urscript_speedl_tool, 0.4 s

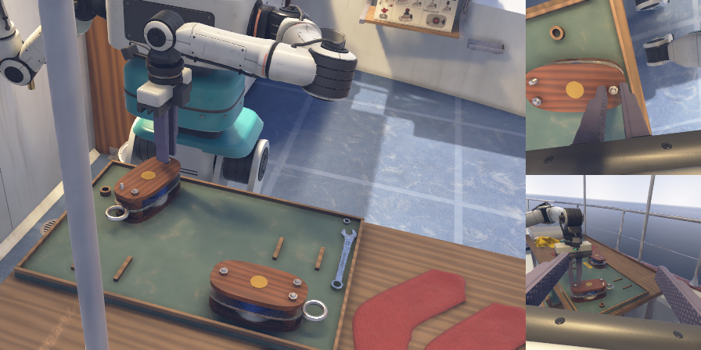R -459 438 1185, 61 7 -79, -79 7 -61, 128. L -141 673 1013, 0 100 0, 38 0 93, 19. Base. Camera 770, 5 58 82, 100 -8 0

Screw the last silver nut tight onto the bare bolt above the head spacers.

speedl(in_tool([0.000, 0.000, 0.000, 0.00, 0.00, 0.00]), a=5) # right
rq_move(0) # right
speedl(in_tool([-0.086, 0.009, -0.026, 0.00, -0.01, -0.88]), a=5) # left
rq_move(207) # left
set_base([0.000, 0.000, 0.000])
